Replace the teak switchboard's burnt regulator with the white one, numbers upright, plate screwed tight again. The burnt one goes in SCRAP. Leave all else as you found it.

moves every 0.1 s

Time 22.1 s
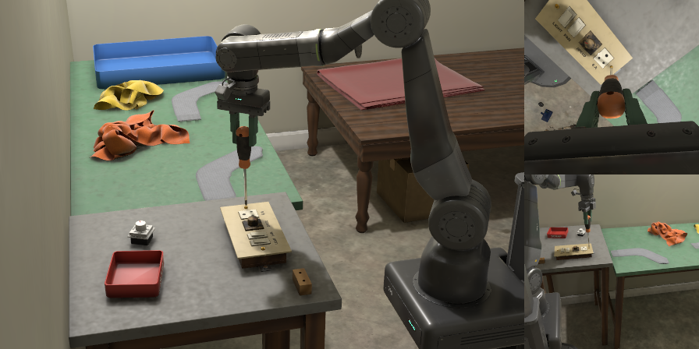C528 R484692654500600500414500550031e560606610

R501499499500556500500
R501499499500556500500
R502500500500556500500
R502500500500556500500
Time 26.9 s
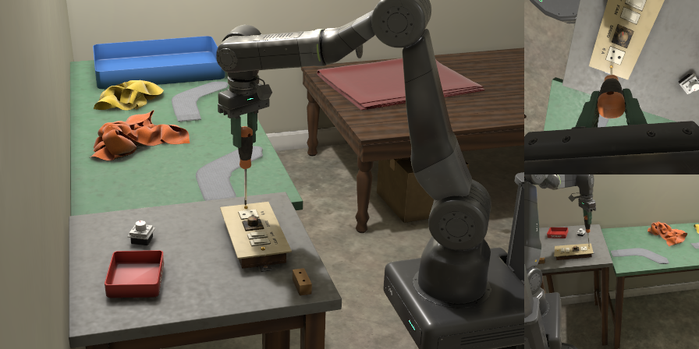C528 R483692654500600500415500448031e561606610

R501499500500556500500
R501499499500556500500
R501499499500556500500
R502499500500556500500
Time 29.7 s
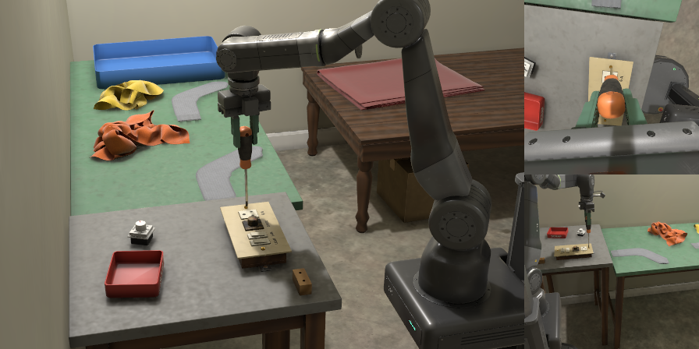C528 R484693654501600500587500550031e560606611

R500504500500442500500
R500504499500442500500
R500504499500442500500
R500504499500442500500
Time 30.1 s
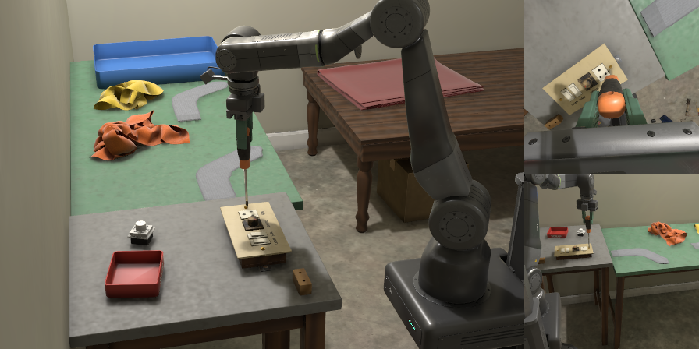C528 R484693655501600500518499598031e560606611

R500504499500443500500
R500504499499443500500
R501504499499442500500
R501504499500442500500
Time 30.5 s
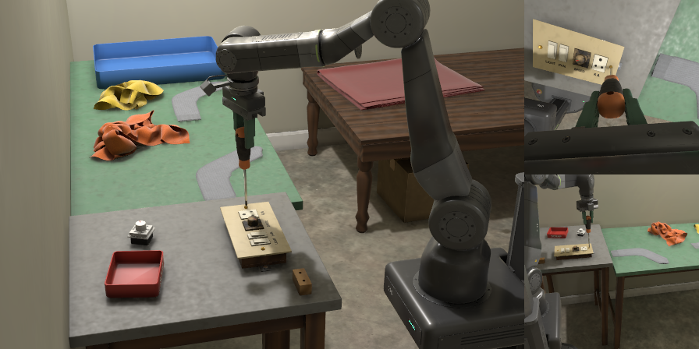C528 R484693655500600501436499577031e560606611

R501504498500442500500
R500504498500442499500
R500504499500442499500
R501504499499442499500
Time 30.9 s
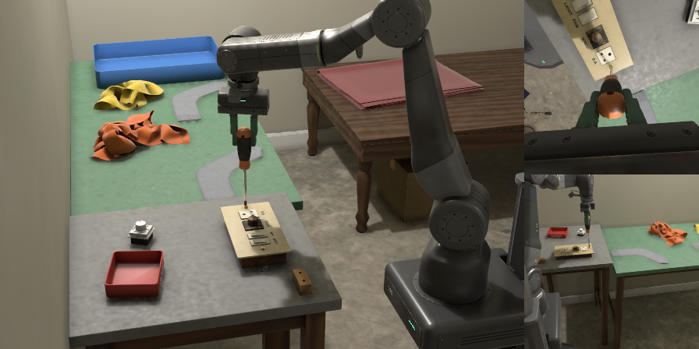C528 R483693654499600501400499501031e561606610

R501504499500442499500
R501504498500442499500
R501504499500447499500
R502504499500467499500
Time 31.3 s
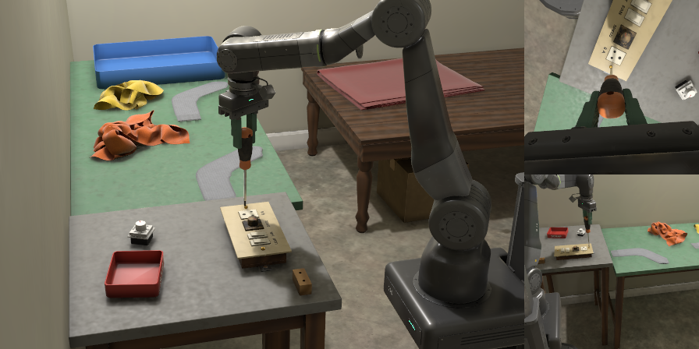C528 R483692654499600500433500426031e561606610

R502504499500488499500
R501504499500497499500
hold
R501503500
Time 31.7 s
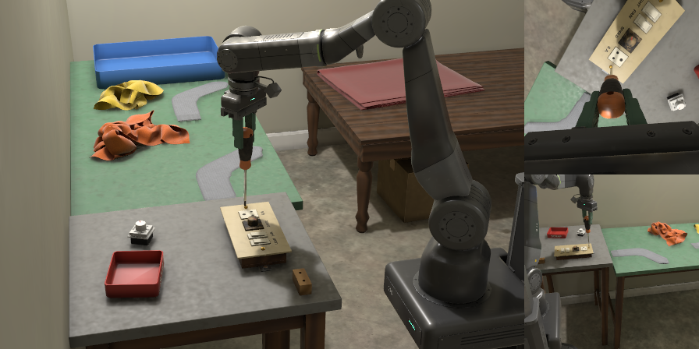C528 R483692654499600500441500419031e561606610

R501500500500501499500
R501497499500507499500
R501496499500526500500
R501497500500545500500
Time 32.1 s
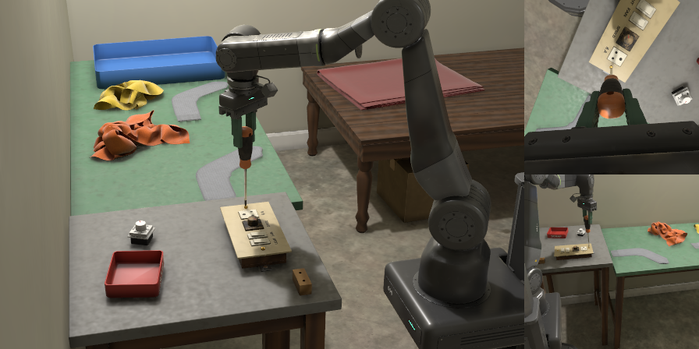C528 R483692654500600500427500432031e561606610

R502499500500554500500
R501499500500556500500
R501499499500556500500
R501499499500556500500
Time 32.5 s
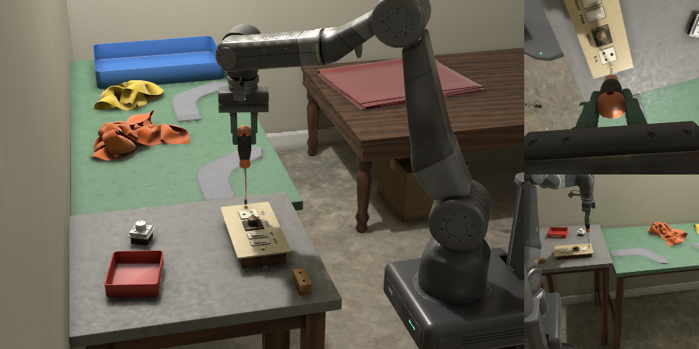C528 R483692654500600500400500509031e561606610

R501499500500556500500
R501499500500557500500
R502499499500557500500
R502499499500556500500
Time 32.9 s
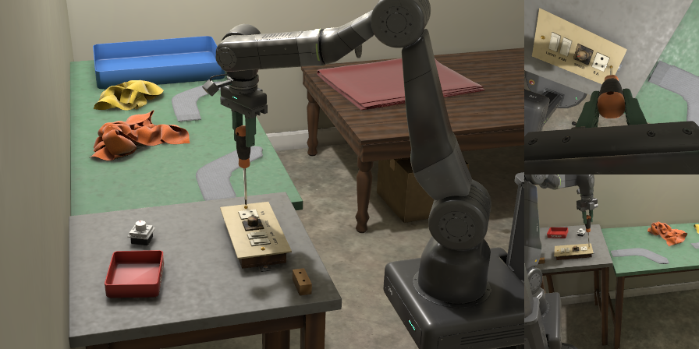C528 R484692654500600500443500582031e561606610

R501499499500556500500
R501500500500556500500
R501500499500556500500
R502499499500556500500
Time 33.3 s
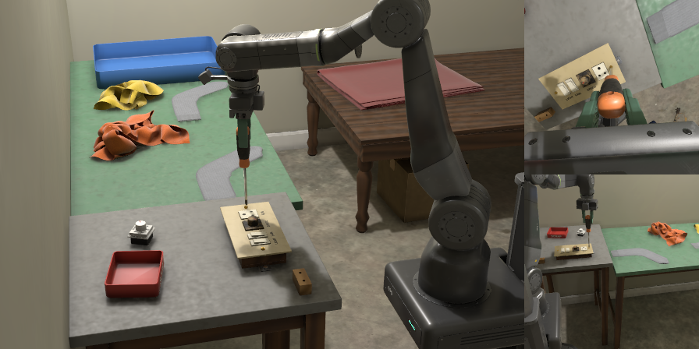C528 R484692654500600500525500597031e560606610

R502499499500556500500
R501499499500557500500
R501499499500557500500
R501499499500556500500
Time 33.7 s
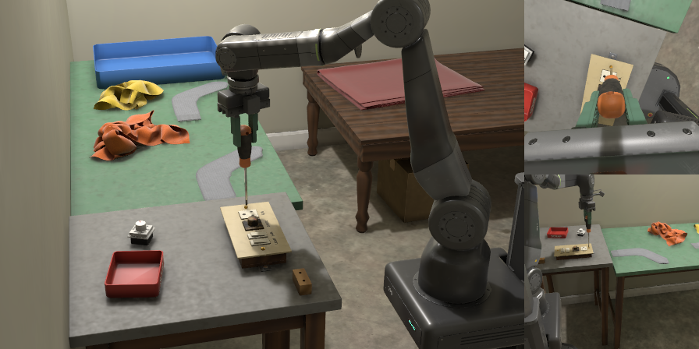C528 R484692654501600500590499543031e560606610

R501499499500556501500
R501499499500556501500
R501499499500556500500
R501499499500552500500
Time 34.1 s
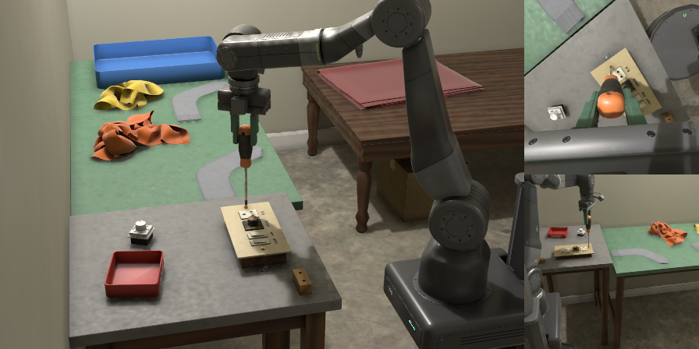C528 R484692654500600499592500460031e561606610

R501502499500532500500
R501505499500507500500
R501504500500478500500
R501502499500455500500
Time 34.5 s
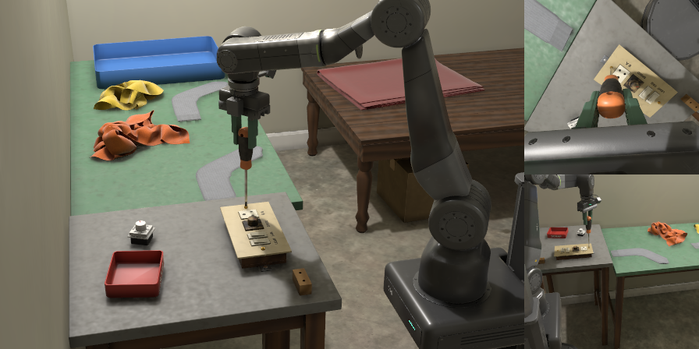C528 R484693654500600500586500448031e560606610

R501502499500445500500
R501502499500442500500
R501502499500442499500
R501502500500443499500
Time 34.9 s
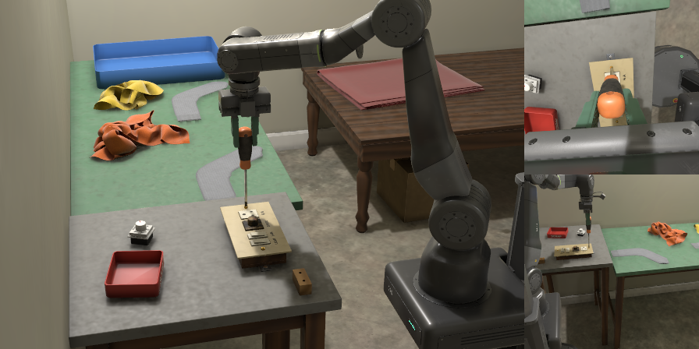C528 R484693654500600500595500530031e561606610

R501502500500443499500
R501501500500443499500
R501501499500442499500
R501501499500442499500
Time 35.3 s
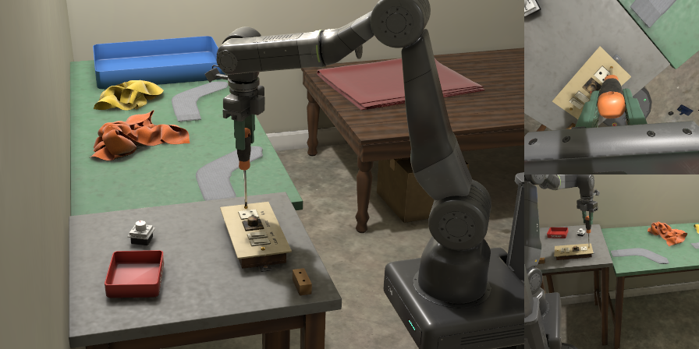C528 R484693654500600500538500592031e560606611

R501501499500443499500
R501501500500443499500
R501501500500443499500
R501501499500443500500
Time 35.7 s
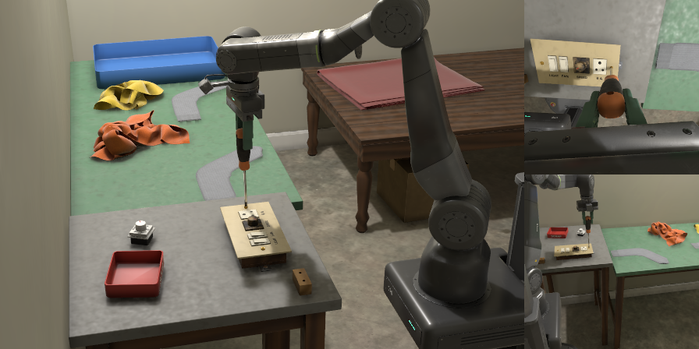C528 R484693654500600500454500589031e560606611

R501501499501442500500
R501501499501442500500
R500501500500443500500
R500501500500443500500
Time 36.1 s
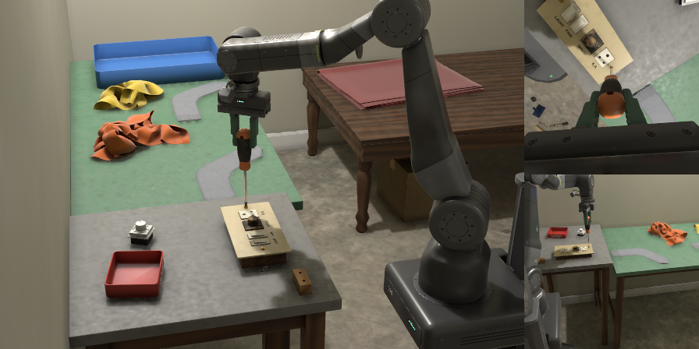C528 R484693654500600500402500522031e560606611

R500501499501443500500
R501501499501443500500
R501501499500442500500
R501501499500446500500
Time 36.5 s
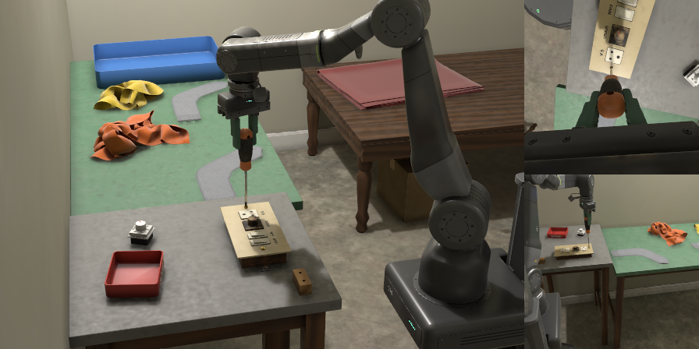C528 R484693654500600500420500440031e560606610

R501501499500467500500
R501501499500489500500
R500501499500498500500
hold
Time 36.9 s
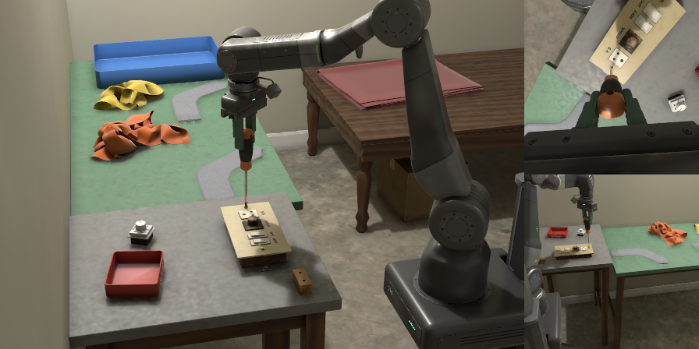C528 R484693654500600500441500419031e560606610

R501500499
R501497500500501501500
R501494500500507500500
R500494500500526500500
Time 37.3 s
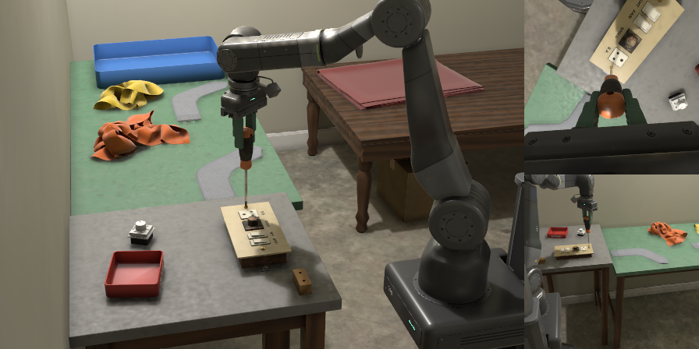C528 R484692654500600500437500422031e561606610

R500497499500546500500
R501499499500555500500
R501499499500556500500
R501499500500556500500
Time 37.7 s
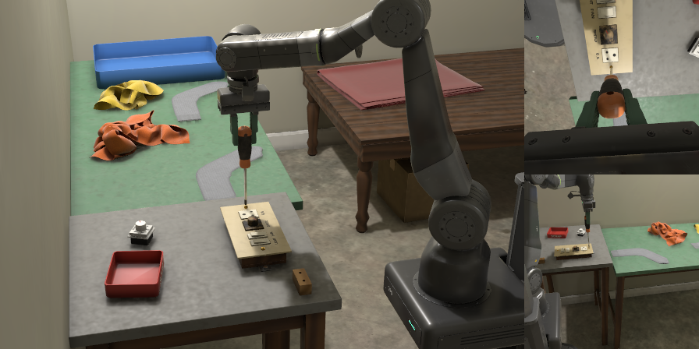C528 R483692654500600500401500488031e561606610

R501499500500556500500
R502500500500556500500
R502499499500556500500
R501499499500556500500
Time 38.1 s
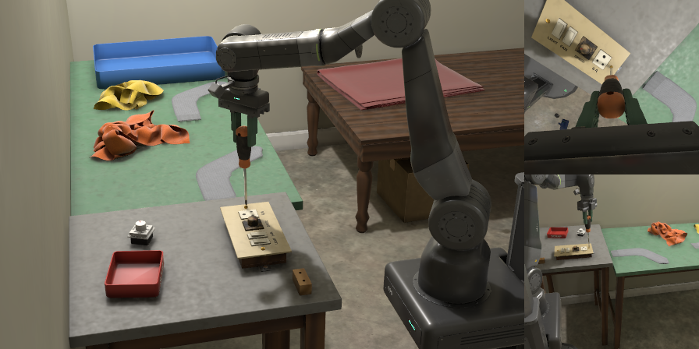C528 R484692654500600500426500568031e561606610

R501499499500556500500
R502499500500556500500
R502499500500557500500
R501499499500557500500
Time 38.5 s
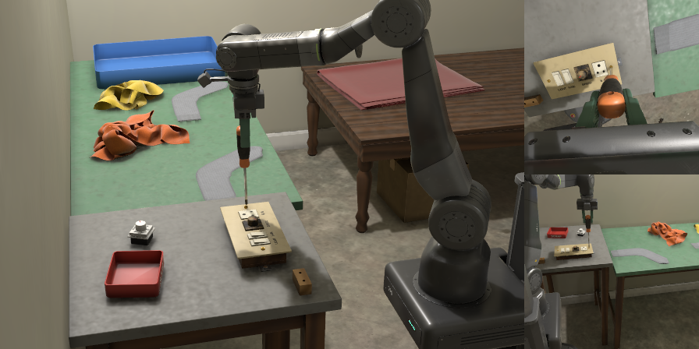C528 R484692655500600500504500600031e561606610

R501499499500556500500
R501499499500556500500
R501499499500556500500
R501499499500556500500
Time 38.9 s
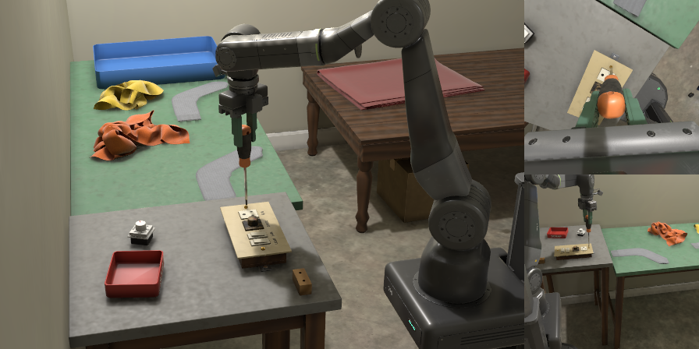C528 R484692654501600500578499562031e560606610

R501499499500556500500
R501499499500556501500
R501499499500556501500
R502499499500557500500
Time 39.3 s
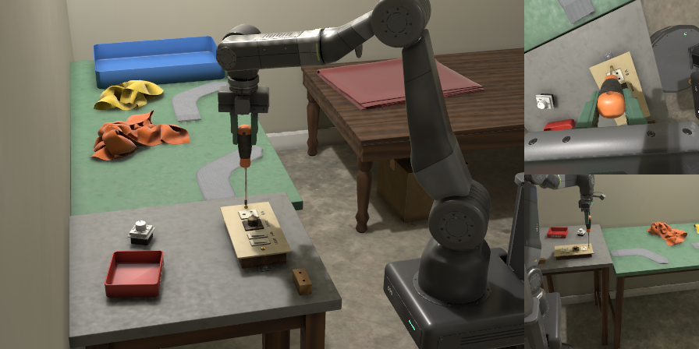C528 R484692654500600499598500481031e561606610

R501500499500553500500
R501502499500532500500
R501504499500507500500
R501504499500478500500
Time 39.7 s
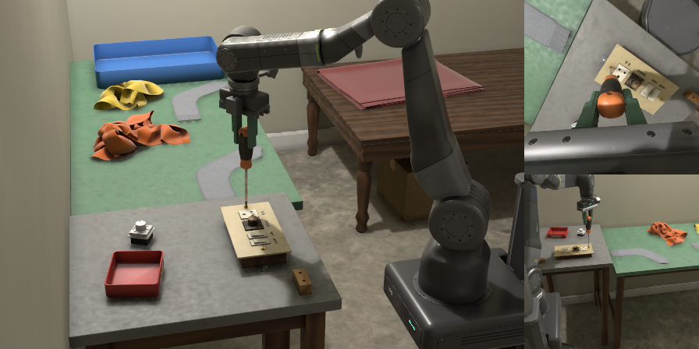C528 R484693654500600500578500437031e561606610

R501502499500454500500
R501501499500445500500
R501501500499443500500
R501501500499443500500
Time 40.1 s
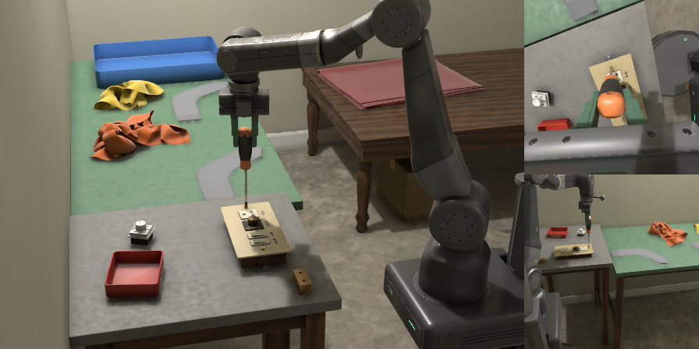C528 R484693654500600500600500509031e560606611

R501501499500443500500
R501501499500442499500
R501501499500442499500
R501501499500443499500
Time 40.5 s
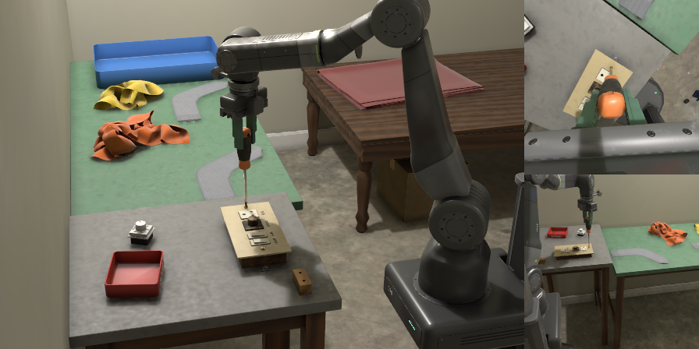C528 R484693654500600500557500582031e560606611

R501501499500443499500
R501501500500443499500
R501501500500443499500
R501501499500443500500
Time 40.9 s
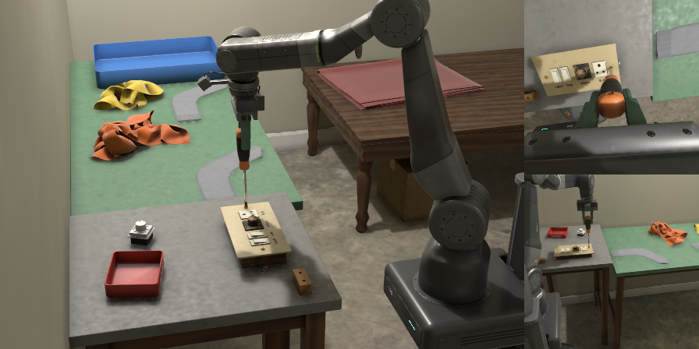C528 R484693654500600500474500597031e560606611

R501501499500443500500
R501501499500442499500
R500501499500442499500
R501501499500443500500
